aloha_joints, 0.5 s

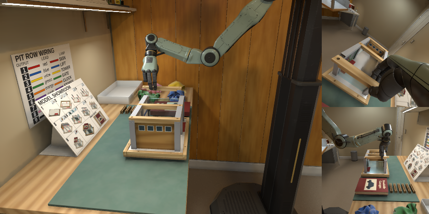R joints 12 34 76 40 -111 -82, 643 5 231, -2 1 -100, 8 100 1, 18, tips 20 36 149, 31 73 150, 9 73 150, -13 52 68. Torso joints 840. Base. Camera 511 1240 581, 7 -93 -36, -100 -7 -3
[0.207, 0.588, 1.332, 0.703, -1.942, -1.438, 0.16, 0.020, 0.036, 0.149, 0.031, 0.073, 0.150, 0.009, 0.073, 0.150, -0.013, 0.052, 0.068, 0.840, 0.000, 0.000, 0.000]

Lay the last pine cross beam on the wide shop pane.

[0.150, 0.552, 1.362, 0.708, -1.929, -1.389, 0.03, 0.023, 0.061, 0.140, 0.029, 0.061, 0.146, 0.007, 0.060, 0.145, -0.013, 0.052, 0.068, 0.840, 0.000, 0.000, 0.000]
